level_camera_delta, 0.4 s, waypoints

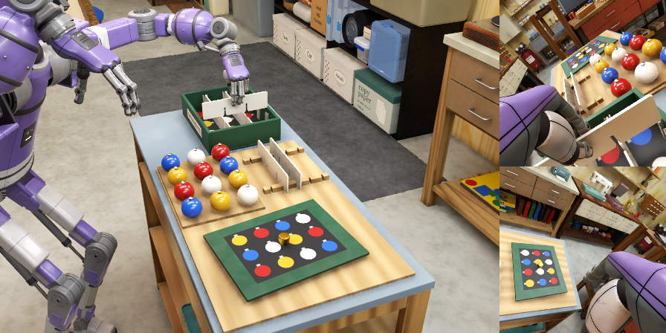R -278 417 905, 0 100 0, 96 0 -29, 96, tips 15 -12 123, 21 106 124, 4 106 125, -13 107 122. L -61 699 1502, 2 100 -9, -39 9 92, 0, tips 14 -40 125, 24 -54 126, 6 -55 125, -10 -43 56. Base. Camera 825, -1 53 85, 100 2 0

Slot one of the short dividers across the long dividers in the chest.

R500500500 L500520500t501487496i498507497m500506497r500500500
